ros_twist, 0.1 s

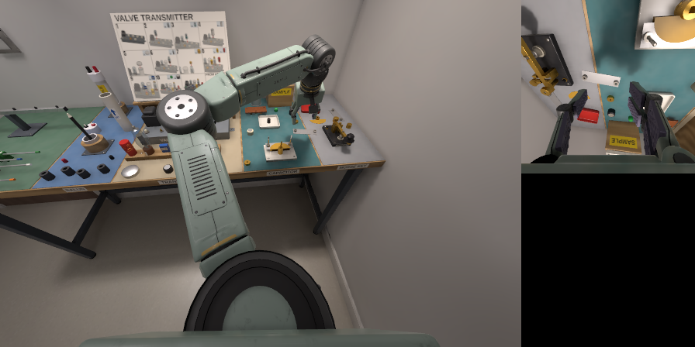R 838 -177 109, 36 -11 -93, -3 99 -13, 68. Base. Camera 233 -1 483, 64 -1 -76, -1 -100 0

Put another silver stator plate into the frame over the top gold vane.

twist: {linear: {x: 0.054, y: -0.047, z: -0.103}, angular: {x: 0.04, y: -0.08, z: -0.28}}
gripper: {position: 0.108}
cmd_vel: {linear: {x: 0.000, y: 0.000}, angular: {z: 0.00}}
